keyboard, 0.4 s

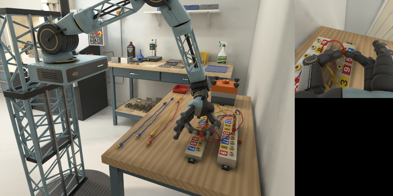R 208 401 680, -17 46 -87, -98 -2 18, 4, tips 0 -17 159, 30 94 177, 0 11 162, -30 93 177. Base. Camera 1350, 0 35 94, 100 0 0

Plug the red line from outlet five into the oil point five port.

> a1 f8 s2 x4
